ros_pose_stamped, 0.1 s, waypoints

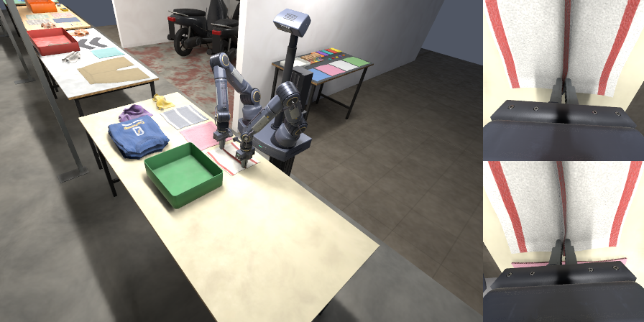R 373 -93 15, 1 0 -100, 100 0 1, 5. L 374 128 15, 0 0 -100, -100 0 0, 6. Base. Camera 1209 974 1045, -53 -55 -64, -76 64 8
right_pose: {position: {x: 0.3726, y: -0.0925, z: 0.0152}, orientation: {x: 0.708, y: 0.706, z: 0.004, w: 0.002}}
right_gripper: {position: 0.0055}
left_pose: {position: {x: 0.3743, y: 0.1277, z: 0.0153}, orientation: {x: -0.708, y: 0.706, z: 0.000, w: 0.001}}
left_gripper: {position: 0.0057}
base: {forward: 0.0000, left: 0.0000, turn_left: 0.000}

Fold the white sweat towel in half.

right_pose: {position: {x: 0.3721, y: -0.0933, z: 0.0099}, orientation: {x: 0.707, y: 0.707, z: 0.000, w: 0.000}}
right_gripper: {position: 0.0046}
left_pose: {position: {x: 0.3736, y: 0.1281, z: 0.0114}, orientation: {x: -0.705, y: 0.709, z: -0.003, w: 0.001}}
left_gripper: {position: 0.0000}
base: {forward: -0.0001, left: 0.0000, turn_left: 0.000}
